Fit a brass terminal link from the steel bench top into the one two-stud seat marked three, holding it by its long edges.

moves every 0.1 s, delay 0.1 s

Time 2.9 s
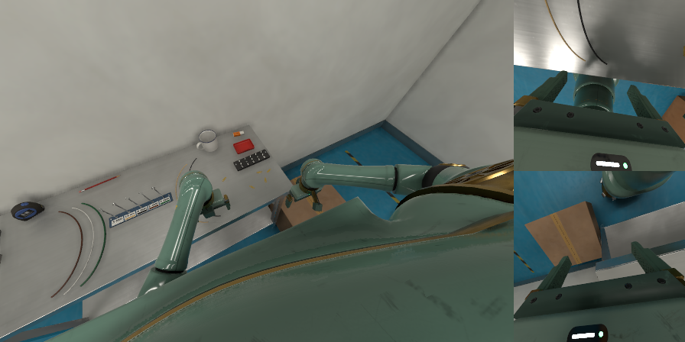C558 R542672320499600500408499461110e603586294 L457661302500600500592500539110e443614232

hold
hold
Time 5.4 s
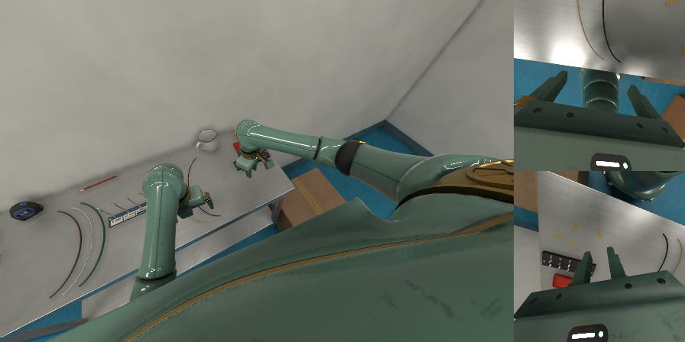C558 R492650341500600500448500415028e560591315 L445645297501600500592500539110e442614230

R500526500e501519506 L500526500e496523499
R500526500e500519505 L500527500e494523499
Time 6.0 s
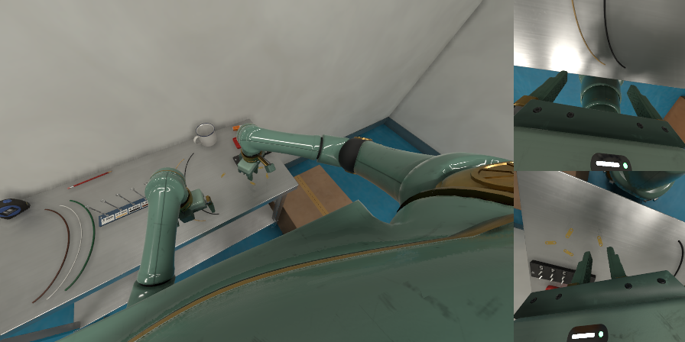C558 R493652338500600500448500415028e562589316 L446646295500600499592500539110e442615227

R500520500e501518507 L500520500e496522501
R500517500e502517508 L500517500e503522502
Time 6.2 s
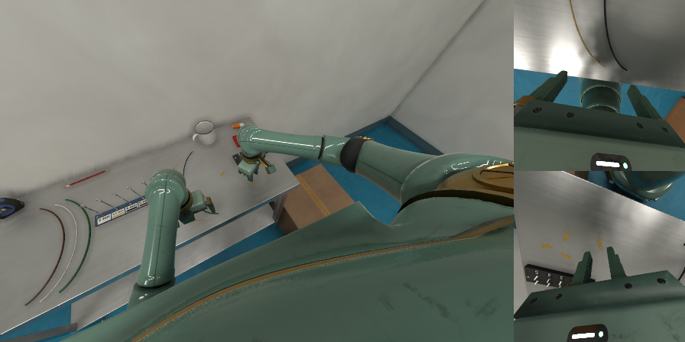C558 R493652337500600500448500415028e562589316 L447646294501600499592500539110e441615226

R500510500e502512508 L500510500e511518503
Re501504506 Le509509501
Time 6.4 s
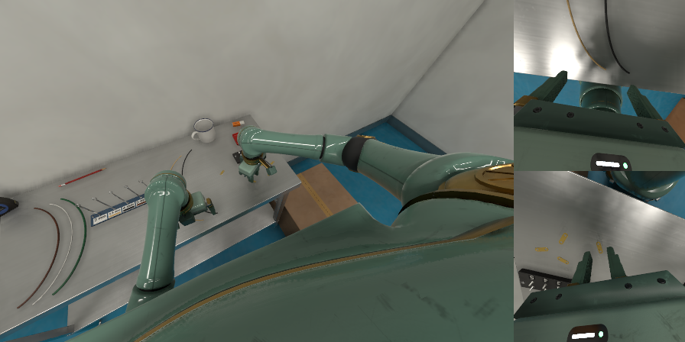C558 R494652336500600500448500415028e563589317 L447646293500600499592500539110e442616225

hold
hold
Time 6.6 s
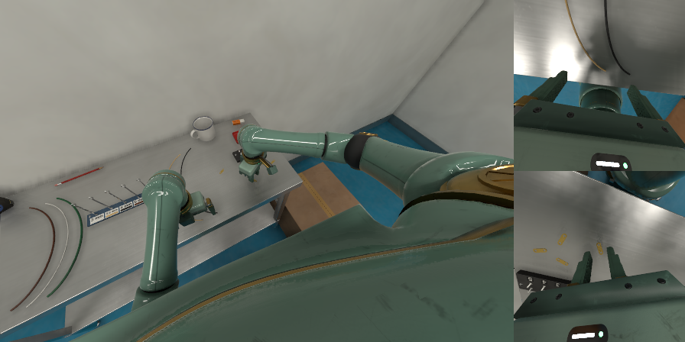C558 R494649335500600500448500415028e564586317 L448644292501600500592499539110e445615225

hold
R500500500
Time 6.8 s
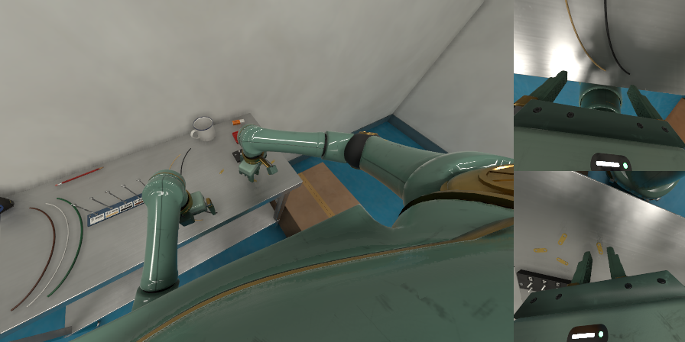C558 R494649336500600500448500415028e564586318 L448644292501600500592500539110e445615225

R500501500500500500486
R500502500500499500500
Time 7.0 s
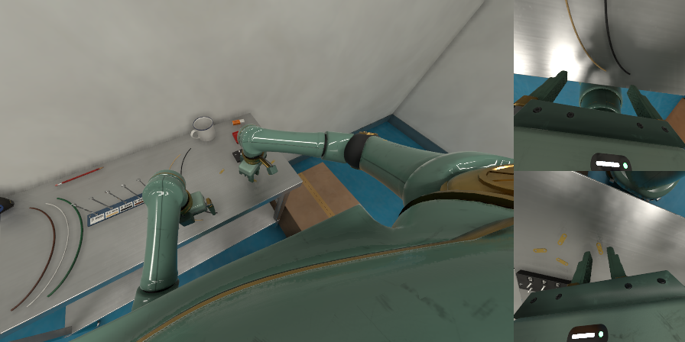C558 R494650336500600500448500415028e564586317 L448644292501600500592500539110e445615225

R499504500
R499505500500499500500
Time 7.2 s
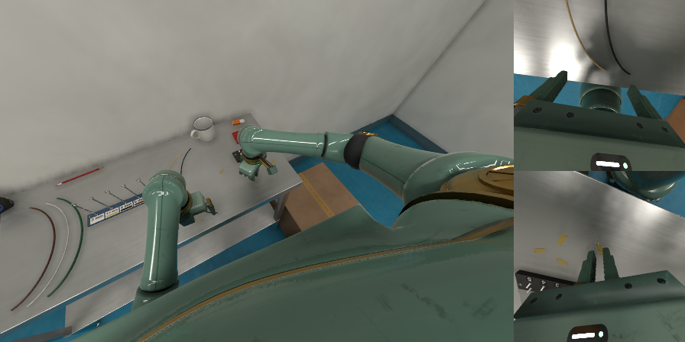C558 R494650336500600500449500414014e564587317 L447644292501600500592500539110e445615225

R499505500500499500500
R499505499500498500500
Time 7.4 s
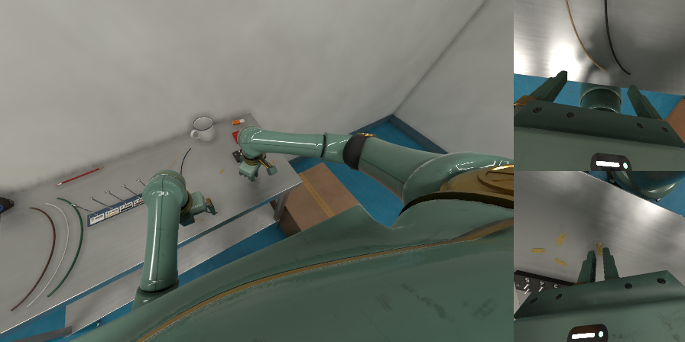C558 R494651336500600500449500414014e563587317 L448644292501600500592500539110e445615225

R499505499
R500505500500499500500
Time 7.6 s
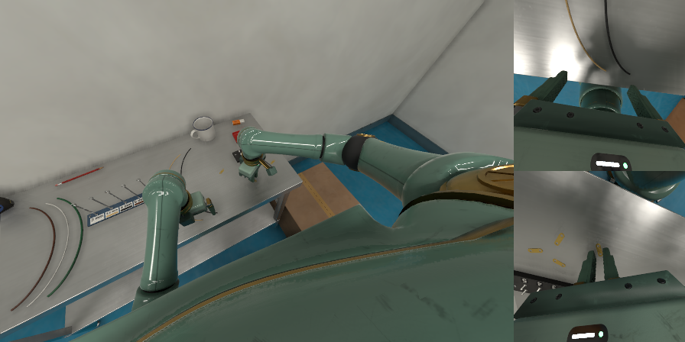C558 R493652336500600500451500413014e563587317 L448644292501600500592500539110e445615225

R500505500500499500500
R500505500500499500500
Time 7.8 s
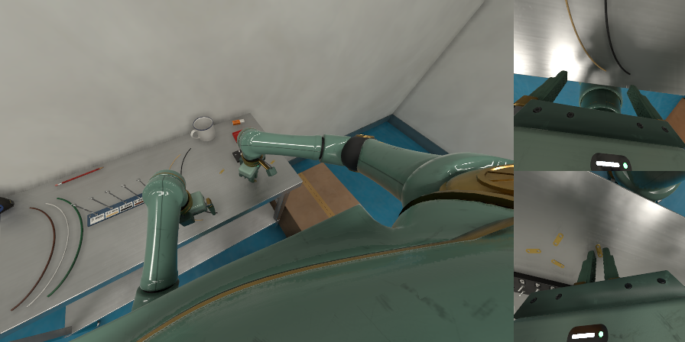C558 R493654336500600500451500413014e563588317 L448644292501600500592500539110e445615225

R499504500
R500504500
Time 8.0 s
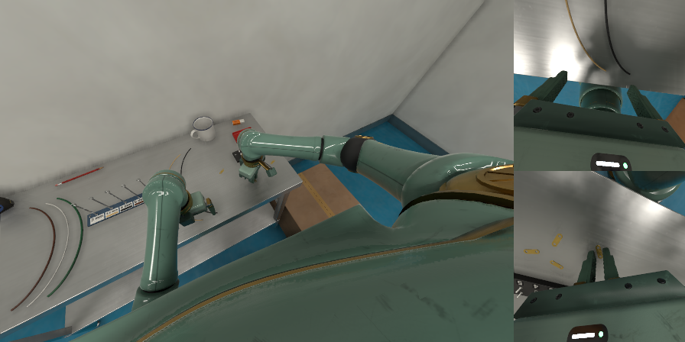C558 R493655336500600500452500412014e562588316 L448644292501600500592500539110e445615225

R500503500
R500503500
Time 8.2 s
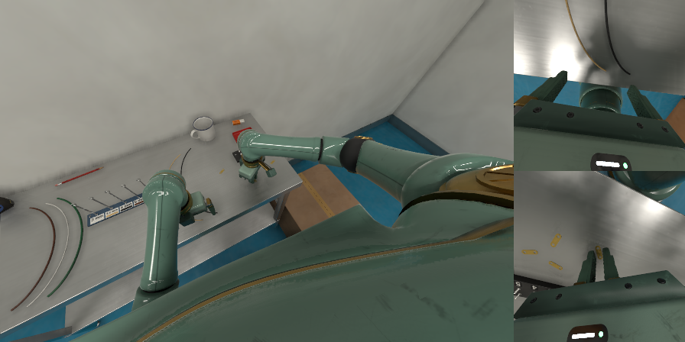C558 R493655336500600500452500412014e562589316 L448644292501600500592500539110e445615225

R500500500
hold
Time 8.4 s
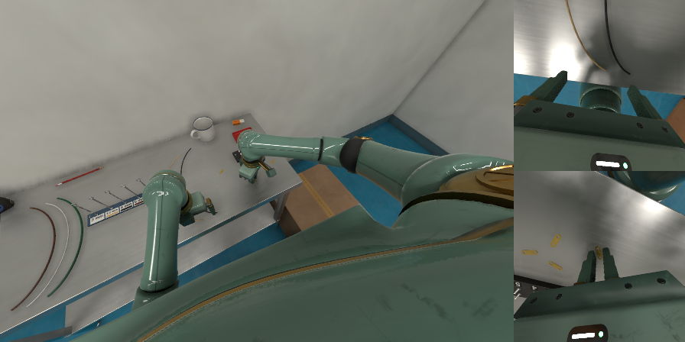C558 R493656336500600500452500412014e562589316 L447644292500600500592500539110e444615225

hold
hold
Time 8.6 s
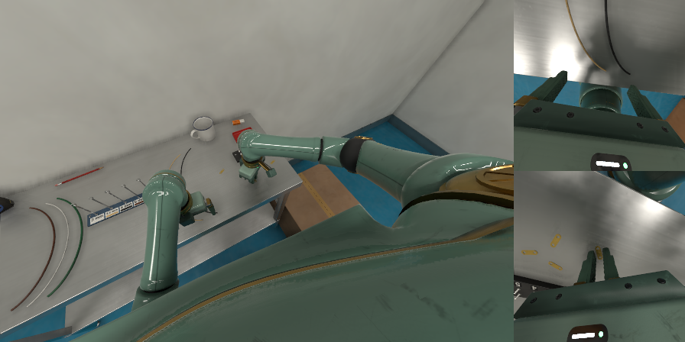C558 R493655336500600500452500412014e562589316 L447644292500600500592500539110e445615225

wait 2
R500500500500500500496
R500500499500498500500
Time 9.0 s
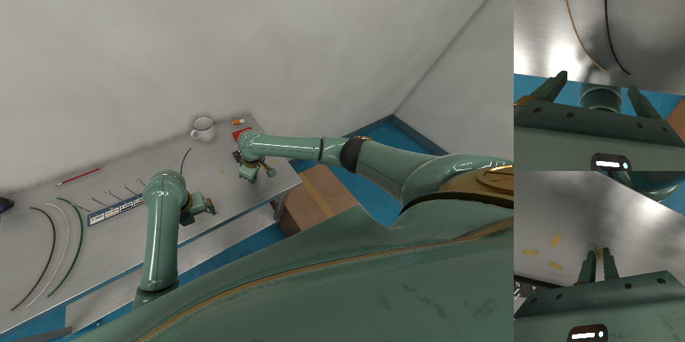C558 R493655336500600500452500412014e562589316 L447644292501600500592500539110e445615225

R501501498500496500500
R500501496500492500500
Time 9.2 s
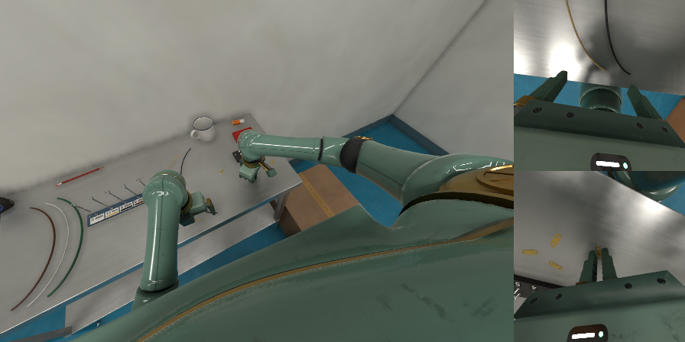C558 R493655336500600500453500412010e562589316 L448644292501600500592500539110e445615225

R500502495500487500500
R499502493500484500500
